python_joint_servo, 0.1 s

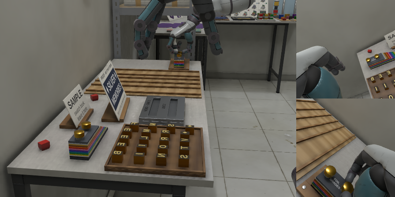R joints 91 88 -81 106 84 -36 2, 638 -529 64, 1 1 -100, 95 30 1, 9, tips 24 36 133, 27 76 135, 9 54 90. L joints 60 95 -24 127 72 -70 50, 580 469 291, 0 0 -100, -98 -20 0, 119, tips 22 14 152, 30 -130 154, 6 -130 154. Torso joints 444. Base. Camera 545 1114 415, 14 -93 -34, -99 -15 0
right.servo_j([1.582, 1.538, -1.410, 1.853, 1.458, -0.636, 0.036])
right.gripper.move(0.009)
right.move_thumb(0.024, 0.036, 0.133)
right.move_index(0.027, 0.076, 0.135)
right.move_middle(0.009, 0.054, 0.090)
left.servo_j([1.056, 1.659, -0.420, 2.215, 1.257, -1.224, 0.872])
left.gripper.move(0.119)
left.move_thumb(0.022, 0.014, 0.152)
left.move_index(0.030, -0.130, 0.154)
left.move_middle(0.006, -0.130, 0.154)
torso.move(0.444)
base.move(0.000, 0.000, 0.000)

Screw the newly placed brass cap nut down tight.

right.servo_j([1.567, 1.546, -1.401, 1.929, 1.131, -0.687, 0.527])
right.gripper.move(0.000)
right.move_thumb(0.025, 0.042, 0.130)
right.move_index(0.028, 0.068, 0.132)
right.move_middle(0.009, 0.054, 0.086)
left.servo_j([1.056, 1.660, -0.420, 2.215, 1.257, -1.223, 0.872])
